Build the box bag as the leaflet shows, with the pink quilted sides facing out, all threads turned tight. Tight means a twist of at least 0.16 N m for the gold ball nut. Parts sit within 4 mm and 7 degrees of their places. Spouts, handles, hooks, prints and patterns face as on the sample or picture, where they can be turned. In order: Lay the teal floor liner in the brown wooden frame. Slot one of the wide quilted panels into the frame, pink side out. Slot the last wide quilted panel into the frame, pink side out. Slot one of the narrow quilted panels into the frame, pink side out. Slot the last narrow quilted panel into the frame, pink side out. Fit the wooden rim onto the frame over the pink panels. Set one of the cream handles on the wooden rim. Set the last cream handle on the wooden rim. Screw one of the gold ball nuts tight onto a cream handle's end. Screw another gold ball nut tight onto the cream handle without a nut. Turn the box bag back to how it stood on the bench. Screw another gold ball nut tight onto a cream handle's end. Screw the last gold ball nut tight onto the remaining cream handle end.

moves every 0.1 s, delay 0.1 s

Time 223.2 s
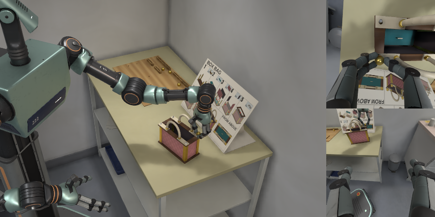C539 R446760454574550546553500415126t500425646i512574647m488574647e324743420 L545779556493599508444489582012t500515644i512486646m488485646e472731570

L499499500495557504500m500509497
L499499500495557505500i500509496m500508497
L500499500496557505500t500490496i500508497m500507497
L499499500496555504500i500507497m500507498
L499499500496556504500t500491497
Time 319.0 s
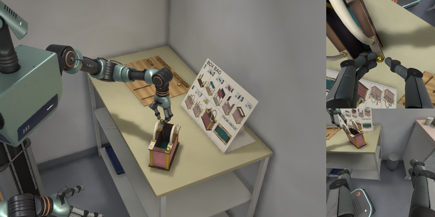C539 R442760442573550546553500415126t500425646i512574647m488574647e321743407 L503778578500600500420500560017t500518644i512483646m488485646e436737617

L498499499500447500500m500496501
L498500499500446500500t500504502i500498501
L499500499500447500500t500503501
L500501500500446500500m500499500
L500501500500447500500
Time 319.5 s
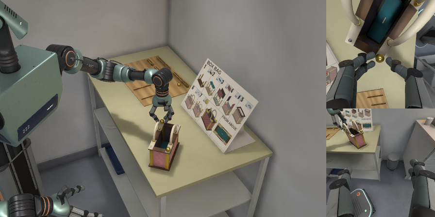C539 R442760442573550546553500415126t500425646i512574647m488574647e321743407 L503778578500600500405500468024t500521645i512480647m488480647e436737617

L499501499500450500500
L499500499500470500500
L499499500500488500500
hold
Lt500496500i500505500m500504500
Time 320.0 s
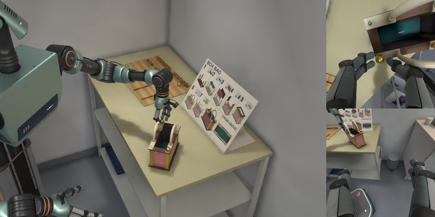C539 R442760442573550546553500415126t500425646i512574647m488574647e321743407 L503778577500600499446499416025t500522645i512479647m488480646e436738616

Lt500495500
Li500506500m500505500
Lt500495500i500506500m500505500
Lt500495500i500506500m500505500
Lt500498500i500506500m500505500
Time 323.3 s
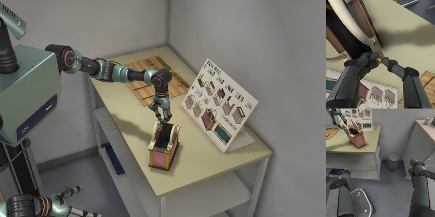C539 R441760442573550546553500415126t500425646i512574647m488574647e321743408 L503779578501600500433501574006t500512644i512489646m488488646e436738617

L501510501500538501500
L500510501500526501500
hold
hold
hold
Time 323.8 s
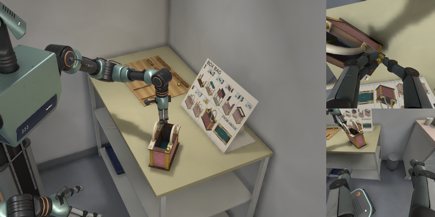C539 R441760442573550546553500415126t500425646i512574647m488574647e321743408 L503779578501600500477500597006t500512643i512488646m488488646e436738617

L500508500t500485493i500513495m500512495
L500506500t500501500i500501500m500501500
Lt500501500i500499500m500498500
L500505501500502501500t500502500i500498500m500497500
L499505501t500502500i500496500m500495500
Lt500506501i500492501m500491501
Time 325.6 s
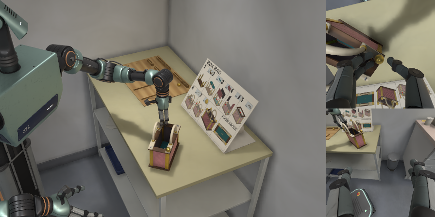C539 R442760442573550546553500415126t500425646i512574647m488574647e321743407 L503778578500600500479500598030t500523646i512475647m488478647e437737617

L498484500i500503499
L499488500
hold
L499498500
hold
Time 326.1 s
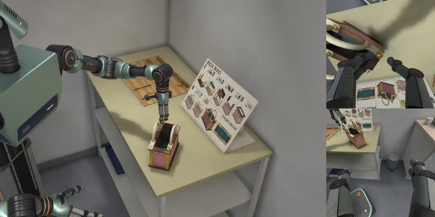C539 R442760442573550546553500415126t500425646i512574647m488574647e321743407 L503772578500600500479500598029t500523646i512477647m488478647e438735618

hold
L499499500500497500500t500499500i500501500m500501500
L499499500500493500500
L499500500500487500500m500501500
L499500500500480500500i500501500
L498500500500472500500
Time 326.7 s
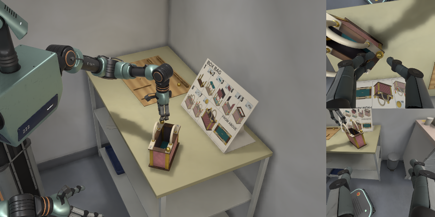C539 R442760442573550546553500415126t500425646i512574647m488574647e321743407 L503772578500600500469500595027t500522646i512478647m488478647e438735618

L498500500500466499500
L498501500500462499500
L498500500500458500500
L498500499500458500500
L499500499500462500500
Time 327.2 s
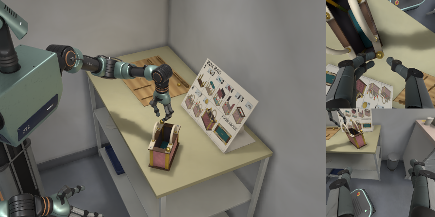C539 R442760442573550546553500415126t500425646i512574647m488574647e321743407 L503773578500600500414500550026t500522646i512479646m488479647e438735619

L499499500500468500500
L499500500500475500500
L498504500500484500500
L498509500500492500500
L499511500
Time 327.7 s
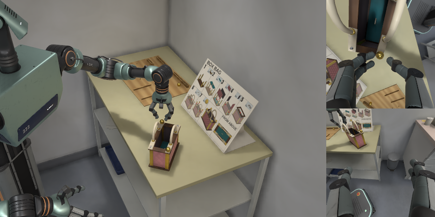C539 R442760442573550546553500415126t500425646i512574647m488574647e321743407 L503774578500600500400500508026t500522646i512479646m488479647e437735618

L499510500
L499505500
hold
hold
L499501500
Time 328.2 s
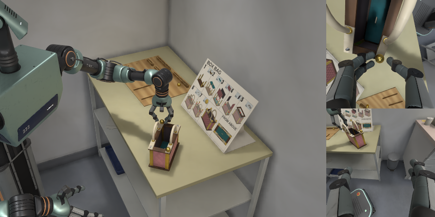C539 R442760442573550546553500415126t500425646i512574647m488574647e321743407 L503778578500600500400500505026t500522646i512479646m488479647e436738617

L499503500t500495500i500504500m500504500
Lt500494500i500505500m500505500
L499500501t500494500i500505500m500505500
Lt500494500i500505500m500505500
Lt500499500i500502500m500505500
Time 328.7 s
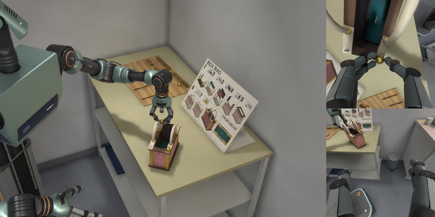C539 R442760442573550546553500415126t500425646i512574647m488574647e321743407 L503779578500600500400500505017t500517646i512483647m488483647e436738617

Li500500499m500505500
Lt500492497i500506498m500505498
Lt500479491i500515494m500513494
Lt500475488i500519493m500517492
hold
Lt500475486i500520491m500518491
Lt500472484i500523490m500521490
Lt500470482i500525488m500523489
Lm500522489
L499500499500499499500
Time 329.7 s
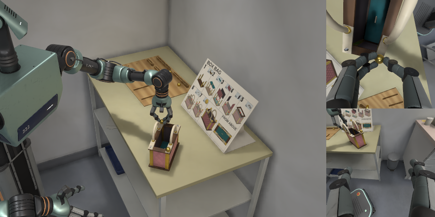C539 R442760442573550546553500415126t500425646i512574647m488574647e321743407 L503779578500600500400500505010t500513645i512485646m488488646e436738617

L499500499500496499500
L500500499500492500500
L500500499500490500500
L500500499499489500500i500526488m500519491
L500500499499489500500
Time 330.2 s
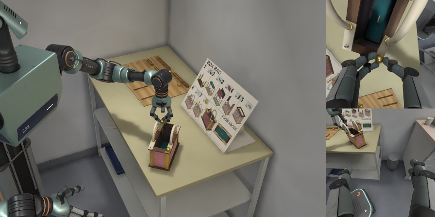C539 R441760443573550546553500415126t500425646i512574647m488574647e321743408 L503779578500600500400500492008t500513644i512485646m488490645e436738617

L500500499500489500500
L500500499500489500500
L500500499500489500500
L500501499500489500500
L500501500500489500500
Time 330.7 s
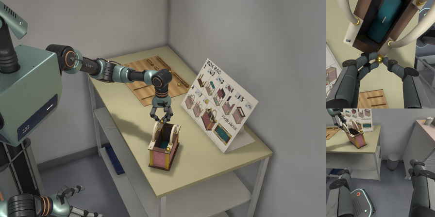C539 R441760442573550546553500415126t500425646i512574647m488574647e321743408 L503779578500600500403500475008t500513644i512486646m488489645e436738617

L500500500500489500500
L500500500500489500500
L500500500500489500500
L500501500500488500500i500522489m500520490
L500501500500488500500
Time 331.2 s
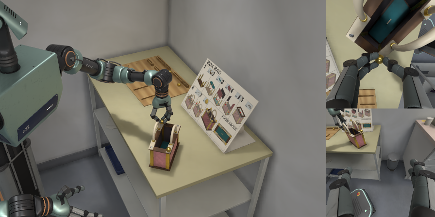C539 R442760442573550546553500415126t500425646i512574647m488574647e321743407 L503779577500600500410500456007t500512644i512488646m488488645e436739616

L499500500500488500500
L499500500500489500500
L499501501500489500500
L499501501500489500500
L499501501500488500500
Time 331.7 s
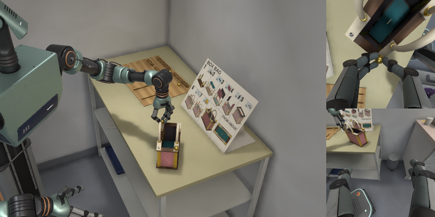C539 R442760442573550546553500415126t500425646i512574647m488574647e321743407 L503779577500600500420500439007t500512644i512487646m488488646e436739616

L499501501500488500500
L499501501500489500500
L499501501500489500500t500473484m500522489
L499501501500489500500
L499501501500489500500
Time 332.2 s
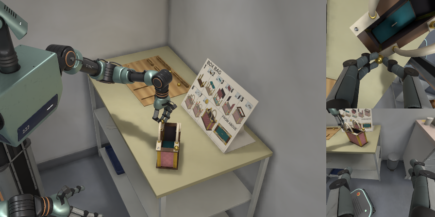C539 R442760442573550546553500415126t500425646i512574647m488574647e321743407 L503779577501600500433501426007t500512644i512487646m488488645e436739616

L499501501500490500500t500479489i500517492m500516493
L499501501500494500500t500492497i500506498m500506498
Lt500501500i500499500m500499500
Lt500502500i500498500m500498500
Lt500503500i500497500m500497500
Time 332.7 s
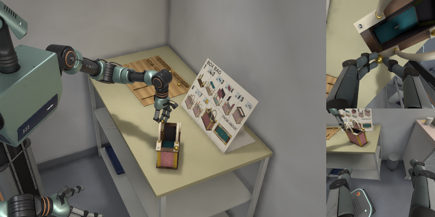C539 R442760442573550546553500415126t500425646i512574647m488574647e321743407 L503779577501600500441501419012t500515645i512485646m488486646e436739616

Lt500503500i500496500m500496500
Lt500510500i500491500m500490500
Lt500511501i500490501m500489501
Lt500507501i500493501m500493501
Li500498501m500498501
L498498500
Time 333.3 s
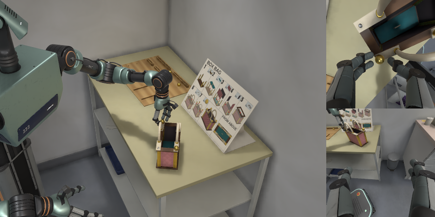C539 R442760442573550546553500415126t500425646i512574647m488574647e321743407 L503779577501600500442500419032t500525645i512476647m488476646e436739616

Li500501500
L499498500
L499492500
L499485500
L499482501
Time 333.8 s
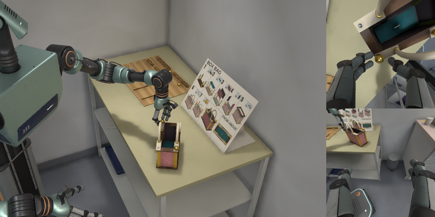C539 R442760442573550546553500415126t500425646i512574647m488574647e321743407 L503777577501600500441501419032t500525646i512476647m488476647e437737617

L499483500
L499489500
hold
hold
hold
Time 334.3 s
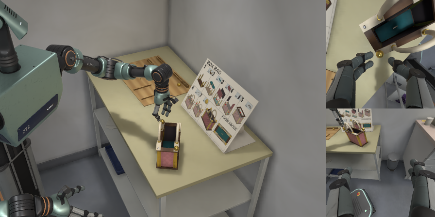C539 R442760442573550546553500415126t500425646i512574647m488574647e321743407 L503772577501600500441501419032t500525646i512476647m488476647e438735618

hold
L499500500499497501500t500497500i500503500m500503500
L499502500499494501500t500494499i500505499m500505499
L499503500500491500500t500497500i500503500m500502500
L499503500500490500500t500494498i500506498m500505498
L499507500500492500500t500501500i500499500m500499500
L499511501i500499500m500499500
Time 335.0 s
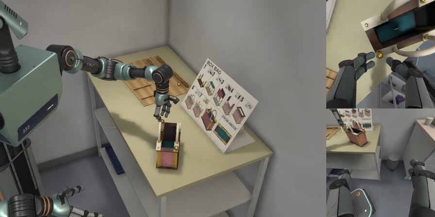C539 R442760442573550546553500415126t500425646i512574647m488574647e321743407 L503773577500600499451499413024t500521645i512480646m488480646e438736617

L499511501m500498501
L499508500
L499504500
hold
hold
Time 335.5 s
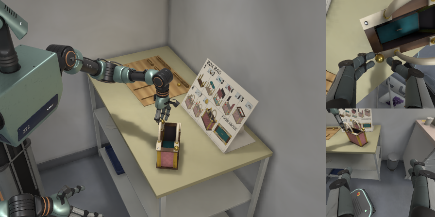C539 R442760442573550546553500415126t500425646i512574647m488574647e321743407 L503778577500600500454499411024t500521645i512481646m488480646e436738616

hold
Lt500497499i500503499m500503499
L499499500t500498500i500503500m500503500
Lt500496500i500504500m500505500
Lt500497501i500504501
Lt500496500i500504500m500505500
Lt500496500i500505500m500505500
Lt500496500i500505500m500505500
Lt500496500i500501500m500505500
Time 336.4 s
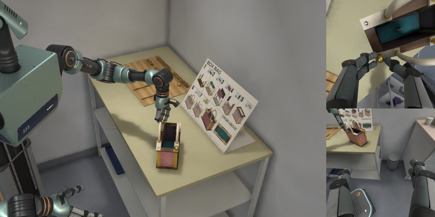C539 R442760442573550546553500415126t500425646i512574647m488574647e321743407 L503778577500600500454499411014t500516645i512485647m488486646e437738616

Lt500499500i500502499m500501500
Lt500488495i500511496m500509496
Lt500478488i500520491m500517491
Li500518492m500517492
Lt500479489i500518492
Lt500480490m500516493
L499502500
L499504500
L499507500t500479489i500519491m500518492
L499510500500502500500t500476487i500522490m500520491
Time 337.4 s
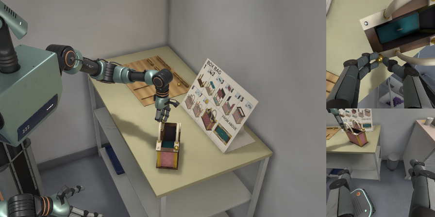C539 R441760442573550546553500415126t500425646i512574647m488574647e321743407 L503778577500600500454500411007t500512644i512488646m488489646e436739616

L499510501500515501500t500474485i500524488m500522489
L499509501499528501500t500472484m500523489
L499509501499535501500i500525488
L499509501499535501500
L500509501499523501500
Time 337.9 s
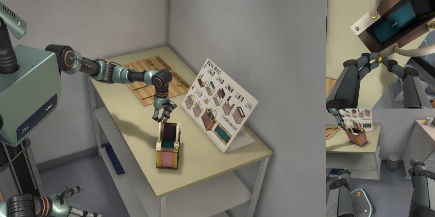C539 R441760442573550546553500415126t500425646i512574647m488574647e321743408 L503779577500600500423500436006t500511643i512487646m488489646e436739616

L500509500499509501500
hold
hold
L500507500t500486493i500514495m500512495
L500505500t500499500i500501500m500501500
Lt500501500i500499500m500498500
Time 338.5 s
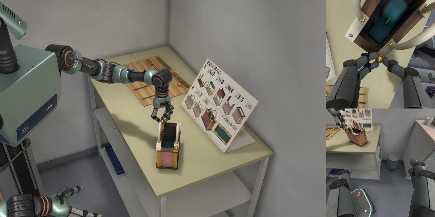C539 R441760442573550546553500415126t500425646i512574647m488574647e321743408 L503779577500600500416500446007t500512644i512486646m488489646e436739616

Lt500502500i500498500m500497500
Lt500503500i500497500m500496500
L499504500500501500500t500507500i500493500m500490501
Lt500509501i500493500m500487502
Lt500508501i500494500m500487502
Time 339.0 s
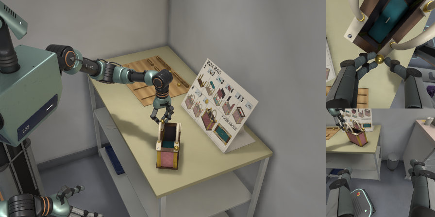C539 R442760442573550546553500415126t500425646i512574647m488574647e321743407 L503780577500600500415500447019t500518644i512481647m488484645e436739616

Lt500503501i500498500m500495501
Lm500500501
Li500501500m500502500
hold
hold
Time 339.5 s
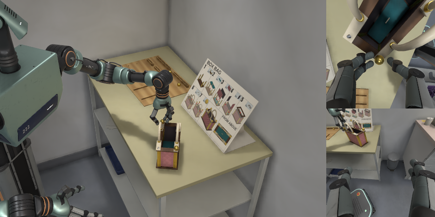C539 R442760442573550546553500415126t500425646i512574647m488574647e321743407 L503780577500600500415499447028t500523645i512478647m488477647e436739616

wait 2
L499496500
L499491500
L498485500
L498482501
L498485501
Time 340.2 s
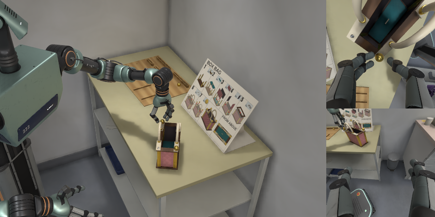C539 R442760442573550546553500415126t500425646i512574647m488574647e321743407 L503776577500600500415500447028t500523645i512478647m488477647e437737617

L499489500
L499494500
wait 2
L499499500
hold
L501497500499501499500
L506494500498502499500
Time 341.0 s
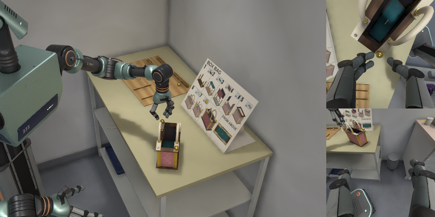C539 R442760442573550546553500415126t500425646i512574647m488574647e321743407 L503772577500600500415500447028t500523645i512478647m488477647e438735618

L513488498496503498500
L522480495494505496500
L526474487491506495500
L525470475489505494500
L520473465488503494500
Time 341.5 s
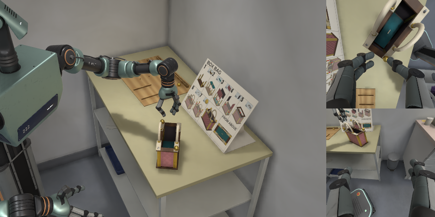C539 R442760443573550546553500415126t500425646i512574647m488574647e321743407 L514763573505599488411499455028t500523645i512478647m488477647e446734613

L515478458488502494500
L514487454490504495500
L515497452492507495500
L513511454495510496500
L508525459499512498500
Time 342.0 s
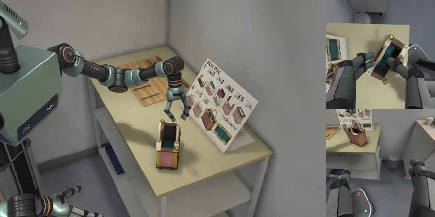C539 R442760442573550546553500415126t500425646i512574647m488574647e321743407 L523756549512594469407500463028t500523645i512478647m488477647e453742592

L499531466502510500500
L488531473504506501500
L483524482504502501500
L486516489503500500500
L492508495
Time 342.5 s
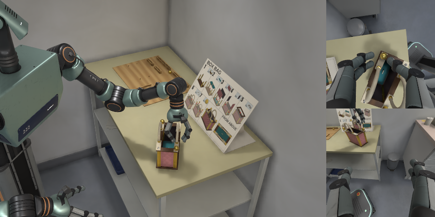C539 R442760442573550546553500415126t500425646i512574647m488574647e320743407 L520771534507596472403500475028t500523645i512478647m488477647e449751577

L496503498
L499500500500500501500
hold
L499499501500500500500
L499501501
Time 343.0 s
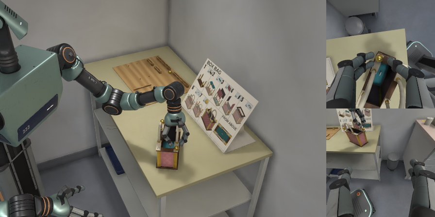C539 R442760442573550546553500415126t500425646i512574647m488574647e320743407 L519772533507596473403500475028t500523645i512478647m488477647e449751576

L499504502
L500509502
L500512501
L499512500
L499509500
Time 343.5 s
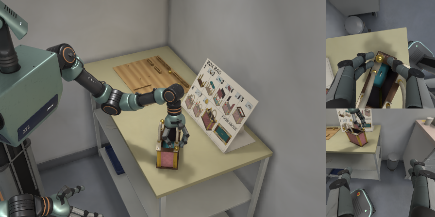C539 R442760442573550546553500415126t500425646i512574647m488574647e320743407 L519776533507596473403500475028t500523645i512478647m488477647e447752576

L499506501
hold
hold
Lt500497500i500504500m500505500
Lt500496500i500505500
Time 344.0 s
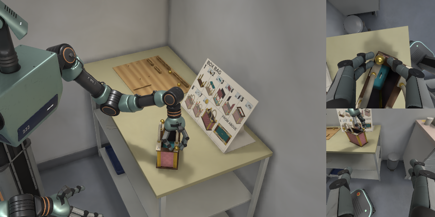C539 R442760442573550546553500415126t500425646i512574647m488574647e320743407 L519779533507596473403500475028t500523645i512478647m488477647e446753576

Lt500496500i500505500m500505500
Lt500496500i500505500m500506500
Lt500496500i500505500m500506500
Lt500496500i500505500m500503499
Lt500501500i500505500m500501499
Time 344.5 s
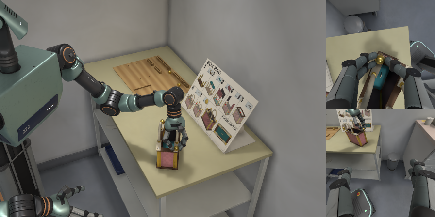C539 R442760442573550546553500415126t500425646i512574647m488574647e320743407 L519779533507596473403500475016t500518646i512486647m488483647e446753576

Lt500496499i500503499m500506498
Lt500487495i500509496m500513496
Lt500479490i500515493m500519493
Lt500478489i500516492m500521491
Li500516493m500522491
Lm500523490
L500498501500499500500
L502496502500498500500i500514494
L507496504500494500500
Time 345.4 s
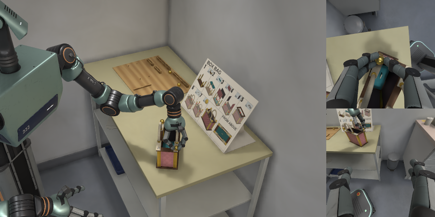C539 R442760442573550546553500415126t500425646i512574647m488574647e320743407 L520779533508596473403501474011t500514644i512490645m488483647e446753576

L512496506500491500500
L514497507500489500500
L514497508500488500500
L514497509500489500500
L514498509500489500500
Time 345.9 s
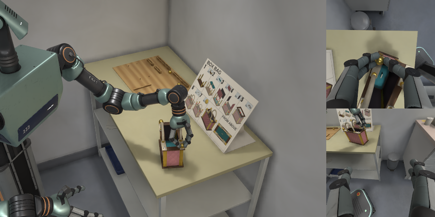C539 R442760442573550546553500415126t500425646i512574647m488574647e320743407 L527778537512596475410501457010t500514644i512490645m488484647e450750577

L513498509500489500500
L513498510500488500500
L512498511500488500500
L512498512500489500500
L512498512500489500500
